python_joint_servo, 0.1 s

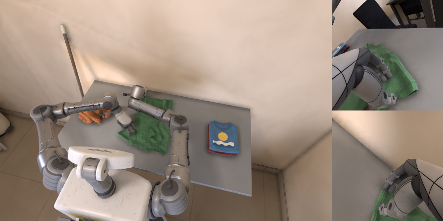R joints 78 14 -74 70 41 -71 74, 775 102 18, 4 0 -100, 100 7 4, 34, tips 14 25 134, 25 76 136, 7 76 135, -11 77 132. L joints 63 59 -60 118 113 -67 -54, 501 123 18, -2 -3 -100, 47 88 -3, 34, tips 14 -26 135, 25 -76 136, 7 -77 135, -11 -77 131. Torso joints 654. Base. Camera -125 -241 1104, 61 11 -79, 19 -98 1
right.servo_j([1.362, 0.248, -1.294, 1.223, 0.715, -1.239, 1.298])
right.gripper.move(0.034)
right.move_thumb(0.014, 0.025, 0.134)
right.move_index(0.025, 0.076, 0.136)
right.move_middle(0.007, 0.076, 0.135)
right.move_ring(-0.011, 0.077, 0.132)
left.servo_j([1.101, 1.026, -1.054, 2.052, 1.978, -1.174, -0.945])
left.gripper.move(0.034)
left.move_thumb(0.014, -0.026, 0.135)
left.move_index(0.025, -0.076, 0.136)
left.move_middle(0.007, -0.077, 0.135)
left.move_ring(-0.011, -0.077, 0.131)
torso.move(0.654)
base.move(0.000, 0.000, 0.000)

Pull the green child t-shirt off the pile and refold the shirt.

right.servo_j([1.359, 0.244, -1.297, 1.215, 0.714, -1.233, 1.298])
right.gripper.move(0.035)
right.move_ring(-0.011, 0.076, 0.132)
left.servo_j([1.096, 1.023, -1.056, 2.046, 1.975, -1.174, -0.950])
left.gripper.move(0.035)
left.move_thumb(0.015, -0.025, 0.135)
left.move_index(0.025, -0.075, 0.136)
left.move_ring(-0.011, -0.076, 0.131)
